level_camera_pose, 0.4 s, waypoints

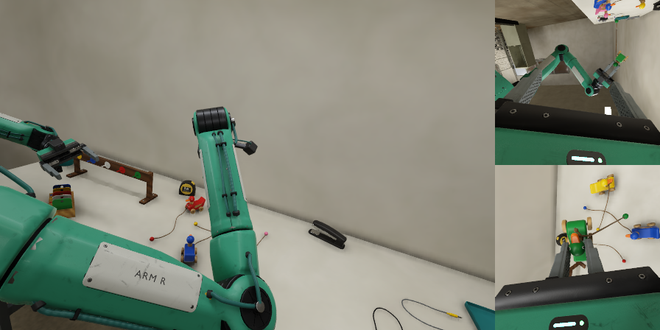R -36 293 720, 10 76 65, 7 64 -76, 23. L -476 383 778, 85 13 -52, 53 -30 79, 107. Camera 1451, 6 35 94, 99 -17 0
R491573430510576565507564424023 L381596445585513448553470579107

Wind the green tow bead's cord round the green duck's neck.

R501597430530578555472562427000 L378597444585513448551450570110
